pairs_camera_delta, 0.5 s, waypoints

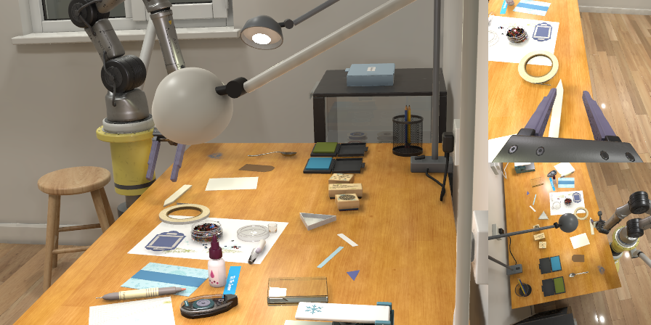R -196 31 1808, -16 91 -38, -95 -4 32, 52. Camera 1351, -6 -96 -29

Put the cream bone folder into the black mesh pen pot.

position x=+43 y=-5 z=+54 rotation rx=+0.6 ry=+0.1 rz=-0.3
